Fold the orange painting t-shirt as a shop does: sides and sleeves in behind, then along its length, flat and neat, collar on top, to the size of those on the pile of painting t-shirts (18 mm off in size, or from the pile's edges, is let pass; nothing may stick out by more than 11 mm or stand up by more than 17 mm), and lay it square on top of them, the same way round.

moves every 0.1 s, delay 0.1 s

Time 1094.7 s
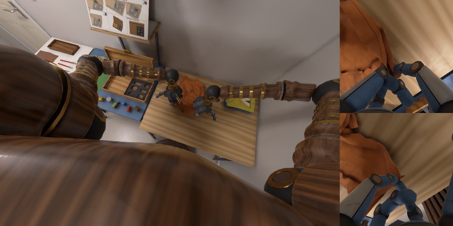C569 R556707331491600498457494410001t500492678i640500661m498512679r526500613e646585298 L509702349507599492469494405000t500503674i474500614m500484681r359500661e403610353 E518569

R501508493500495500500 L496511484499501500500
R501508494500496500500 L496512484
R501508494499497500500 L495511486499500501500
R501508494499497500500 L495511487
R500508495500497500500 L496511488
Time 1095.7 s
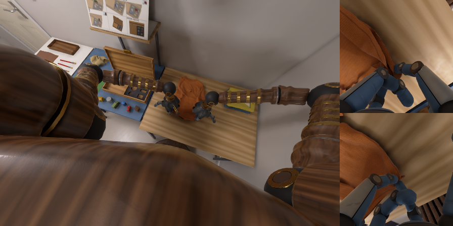C569 R557716325490599496468493406001t500492678i640500661m498512679r526500613e646590297 L505714336506599490468493405000t500503674i474500614m500484681r359500661e400618347 E518569

R500505495 L498506493
R500505495 L498506493
R500505496 L498506494
R499504496 L498505496
R499504496 L499504496e501500500
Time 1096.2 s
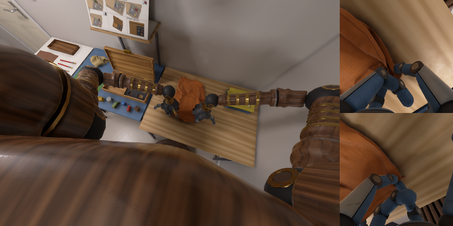C569 R557719324490599496468493406001t500492678i640500661m498512679r526500613e646592296 L504718333506599490468493405000t500503674i474500614m500484681r359500661e400620345 E518569

R500504496 L499504496e501500500
R500503496 L499504496e501501500
R500503496 L499504496e500502500
R500502497500499500500 Le501501500
R500500499
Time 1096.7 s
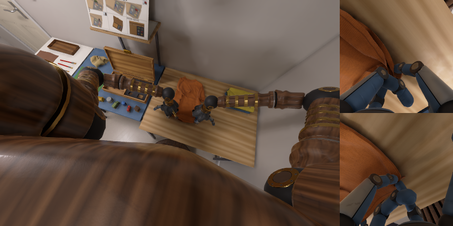C569 R557721322490599496467493406001t500492678i640500661m498512679r526500613e646594296 L504720331506599490468493405000t500503674i474500614m500484681r359500661e400621345 E518569

hold
hold
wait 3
R499500497 L499500498501500500500
R499500495501500500500 L499500496501500499500
R499501494 L498500494502500499500
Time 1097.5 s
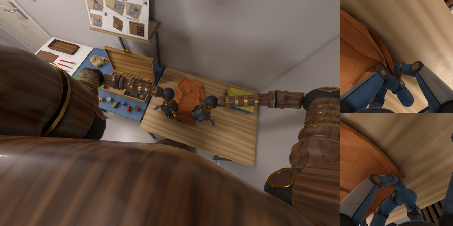C569 R557722322490599495468492405001t500492678i640500661m498512679r526500613e645594296 L504721331506599491468493405000t500503674i474500614m500484681r359500661e400621344 E518569

R499501494501500500500 L498501493
R499501494501500499500 L498502493502500500500
R500501493501500499500 L498501493502500499500
R499501492501500500500 L497501492502500499500
R499501492502500500500 L497501492502500499500
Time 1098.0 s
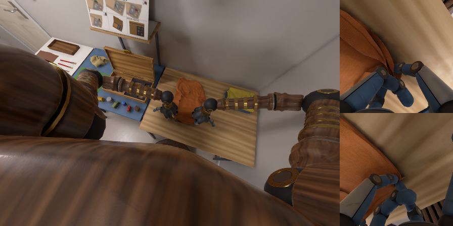C569 R557722319491600497468494405001t500492678i640500661m498512679r526500613e646595295 L503722329507600494468497405000t500503674i474500614m500484681r359500661e398622343 E518569

R499502491 L497501492503500499500
R499502492501500499500 L497501491503500499500
R499501492501500499500 L497502491
R498501492 L497502493502500500500
R498501492501500500500 L497501493503500500500
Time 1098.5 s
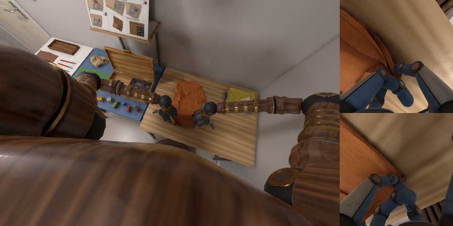C569 R556723315492600500468497405001t500492678i640500661m498512679r526500613e647598293 L501723325509600498468501405000t500503674i474500614m500484681r359500661e396624340 E518569

R499501492502500500500 L497501492503500499500
R499501492 L497501493
R499501494 L498501494502500499500
R499500495501500499500 L498500495
R500500496 L498500495501500500500
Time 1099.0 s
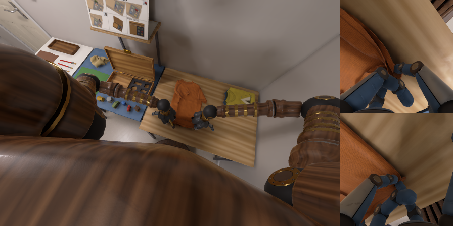C569 R556724311492600501468499405001t500492678i640500661m498512679r526500613e647600290 L500723322510599503468506405000t500503674i474500614m500484681r359500661e395625338 E518569

R500500497
hold
hold
hold
L499501499499500500500
L499502499498500501500
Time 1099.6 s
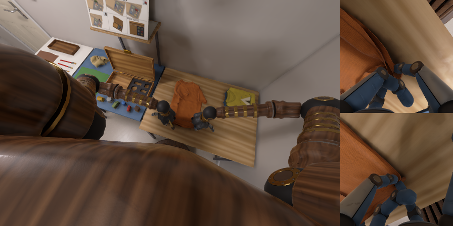C569 R556725310492600502468500405001t500492678i640500661m498512679r526500613e647600290 L499724320510599504468507405000t500503674i474500614m500484681r359500661e394625337 E518569

L498502499497500501500
L498502499497500501500
L498502499497500501500
L499501498498500501500
hold
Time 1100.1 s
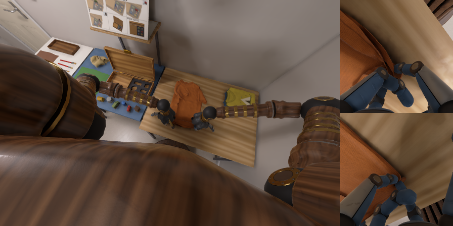C569 R556724310492600502468500405001t500492678i640500661m498512679r526500613e647600290 L499725320509600498468501405000t500503674i474500614m500484681r359500661e395625338 E518569

L500500499499500500500
hold
hold
hold
Lt500509503m500504498
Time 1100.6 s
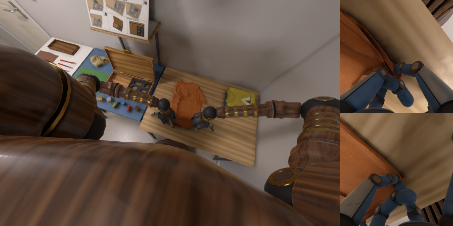C569 R556724310492600502468500405001t500492678i640500661m498512679r526500613e648600290 L499725320508600497468500405000t500503674i474500614m500484681r359500661e395625338 E518569

hold
Lt500510502
Lt500510502
Lt500510502
Lt500510501
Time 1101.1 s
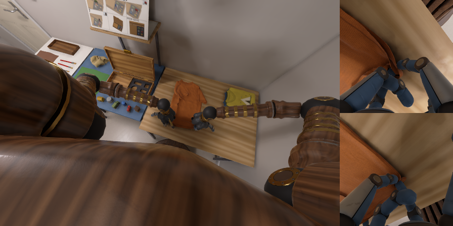C569 R556724310492600502468500405001t500492678i640500661m498512679r526500613e648600290 L499725320508600497468500405010t500517677i474500614m500487679r359500661e395625338 E518569

Lt500510501
Lt500510501
Lt500510500
Lt500510500
Lt500509500
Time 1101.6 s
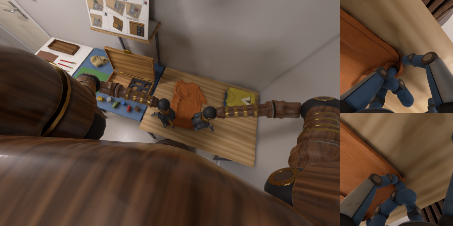C569 R556724310492600502468500405001t500492678i640500661m498512679r526500613e648600290 L499725320508600497468500405026t500533679i474500614m500487679r359500661e395625338 E518569

Lt500505499
L499499499t500501498
L499499496t500501499e501498503
L498500494t500503501
L498500492
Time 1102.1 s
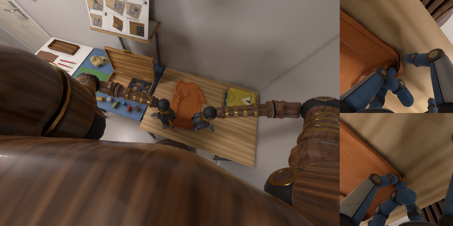C569 R556724310492600502468500405001t500492678i640500661m498512679r526500613e648600290 L498725319508600497468500405033t500539677i474500614m500487679r359500661e395624338 E518569

L497499491
L497499491
L497500491
L497500490
L497499489
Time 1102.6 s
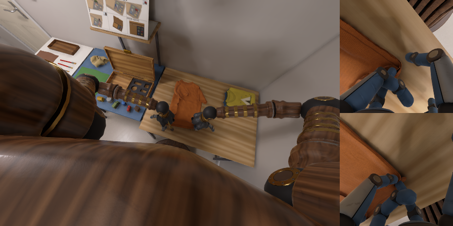C569 R556724311492600502468500405001t500492678i640500661m498512679r526500613e648600290 L497725315508600497468500405035t500542679i474500614m500487679r359500661e394625337 E518569

L497498490
L497497491
L498494492
L499491493
L500489494
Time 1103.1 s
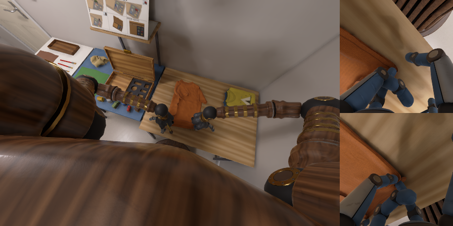C569 R556724311492600502468500405001t500492678i640500661m498512679r526500613e648600290 L496723310508600497468500405035t500542679i474500614m500487679r359500661e392625336 E518569

L501489496
L501490498
L501490499
L502490500
L502491500
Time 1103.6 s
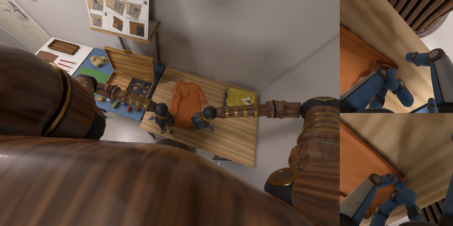C569 R556724311492600502468500405001t500492678i640500661m498512679r526500613e648600290 L496718309508600497468500405035t500542679i474500614m500487679r359500661e392625336 E518569

L502491499
L502491500
L503492501
L503492502
L503492502
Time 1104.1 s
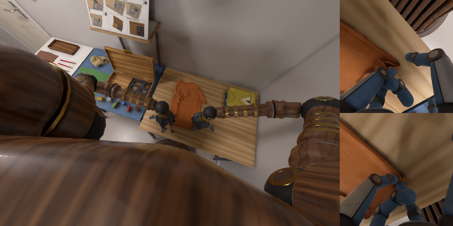C569 R556724311492600502468500405001t500492678i640500661m498512679r526500613e648600290 L497713310508600497468500405035t500542679i474500614m500487679r359500661e393624337 E518569

L502493502
L502495501
hold
L500500499
hold
hold
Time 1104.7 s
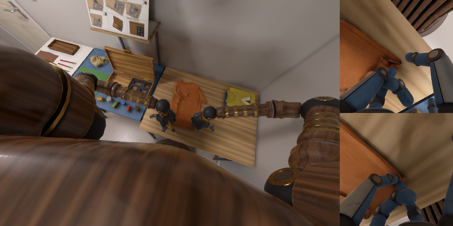C569 R556724311492600502468500405001t500492678i640500661m498512679r526500613e648600290 L498711311508600497468500405035t500542679i474500614m500487679r359500661e393623338 E518569

hold
Lt500493502m500498499
hold
Lt500493502
Lt500493502
Lt500493501
Lt500492501
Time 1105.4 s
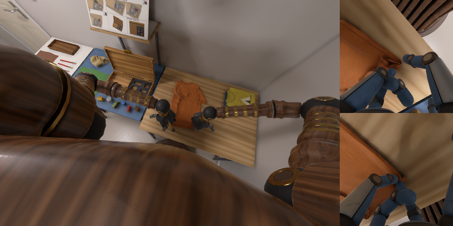C569 R556724311492600502468500405001t500492678i640500661m498512679r526500613e648600290 L498711311508600497468500405028t500533681i474500614m500485678r359500661e393623338 E518569

Lt500490499
Lt500488497
Lt500490497
Lt500493497
Lt500495497
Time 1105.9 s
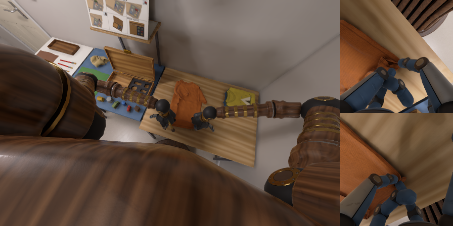C569 R556724311492600502468500405001t500492678i640500661m498512679r526500613e648600290 L498711311508600497468500405013t500517680i474500614m500485678r359500661e393623338 E518569

Lt500496498
Lt500497498
L502499503
L505499507
L506500508
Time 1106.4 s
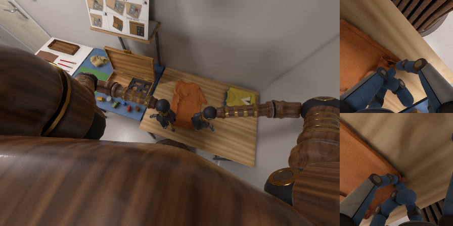C569 R556724311492600502468500405001t500492678i640500661m498512679r526500613e648600290 L499710312508600497468500405006t500511676i474500614m500485678r359500661e394623339 E518569

L506500508e506498506
L506500508
L506500508
L506500509
L505500509
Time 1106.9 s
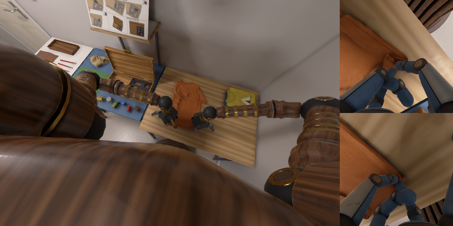C569 R556724310492600502468500405001t500492678i640500661m498512679r526500613e647600290 L502711316508600497468499405006t500511676i474500614m500485678r359500661e396623341 E518569

L505500509
L506500509
L506500509
L506500510
L506500511
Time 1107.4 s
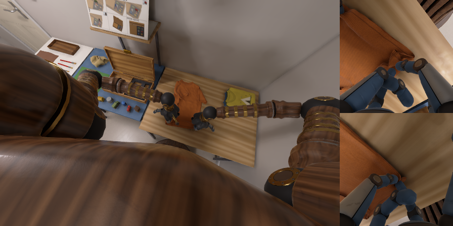C569 R556724310492600502468500405001t500492678i640500661m498512679r526500613e648600290 L505711322508600497468499405006t500511676i474500614m500485678r359500661e399623342 E518569

L505501511
L505502513
L506503514
L506504513
L505505512e507498505
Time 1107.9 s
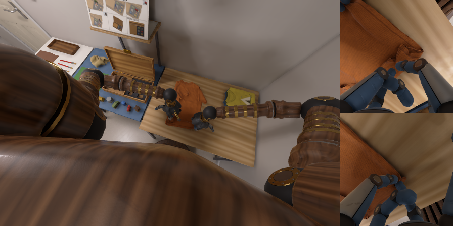C569 R556724310492600502468500405001t500492678i640500661m498512679r526500613e648600290 L509712329508600497468499405006t500511676i474500614m500485678r359500661e401623344 E518569

L504505511
L504506509
L503507506
L502508503
L501510501
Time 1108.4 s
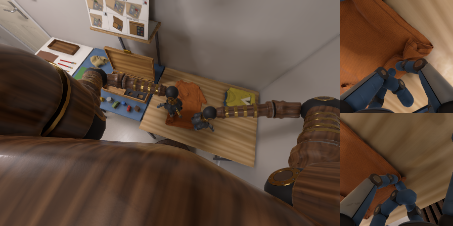C569 R555724310492600502468500405001t500492678i640500661m498512679r526500613e647600290 L511716335508600497468499405006t500511676i474500614m500485678r359500661e404623346 E518569

L501513500
L501513499
L500512497
L498509492
L496506488
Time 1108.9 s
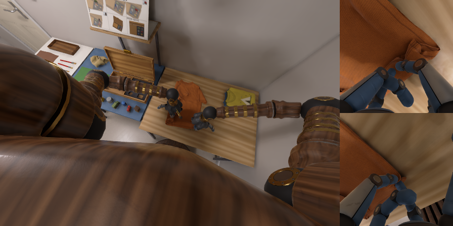C569 R555724310492600502468500405001t500492678i640500661m498512679r526500613e647600290 L512723335508600497468499405006t500511676i474500614m500485678r359500661e406626344 E518569

L496503486
L496502486e500501498
L497501486e500501499
L497500486e500502498
L497500486
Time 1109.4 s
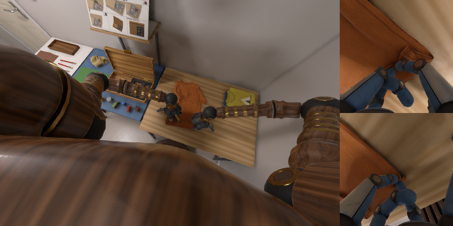C569 R556725310492600502468500405001t500492678i640500661m498512679r526500613e647600290 L510725329508600497468500405006t500511676i474500614m500485678r359500661e404627342 E518569

L497500486
L497500485
L497500486
L497500487
L497499487
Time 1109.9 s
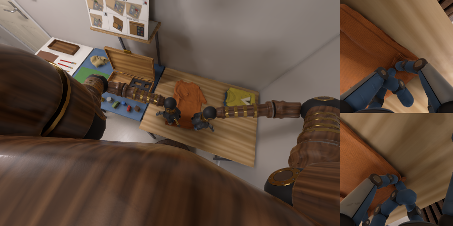C569 R556725310492600502468500405001t500492678i640500661m498512679r526500613e647600290 L508725321508600497468500405006t500511676i474500614m500485678r359500661e403629340 E518569

L497498487
L497497488
L497494489
L497492492
L498491496
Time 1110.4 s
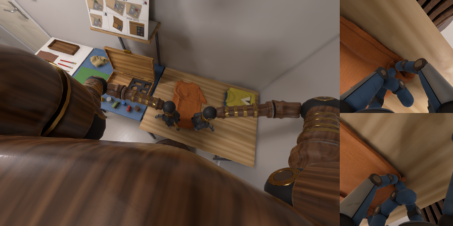C569 R556725310492600502468500405001t500492678i640500661m498512679r526500613e647600290 L507724315508600497468500405006t500511676i474500614m500485678r359500661e402630338 E518569

L500491498
L501490500
L500489501
L500489502
L501489503
